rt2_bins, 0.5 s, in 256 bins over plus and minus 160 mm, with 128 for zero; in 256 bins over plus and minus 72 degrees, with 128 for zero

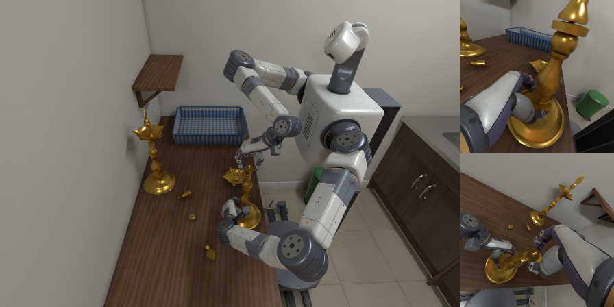R 349 107 1096, 0 -1 -100, 94 -33 1, 33, tips 15 21 124, 24 68 125, 6 70 125, -10 43 55, -22 42 51. L 353 112 850, -63 -45 -64, -50 86 -11, 40, tips 15 -18 124, 23 -77 125, 7 -70 125, -10 -43 56, -22 -42 51. Base. Camera 476 770 1721, -6 -76 -64, -100 5 4

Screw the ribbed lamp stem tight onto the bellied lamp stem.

0 129 129 127 128 129 227 149 128 127 127 128 132 128 128 128 128 128 127 131 128 126 131 128 128 128 128 128 128 188 128 128 128 128 128 128 128 128 128 128 128 128 128 128 128 128 128 128
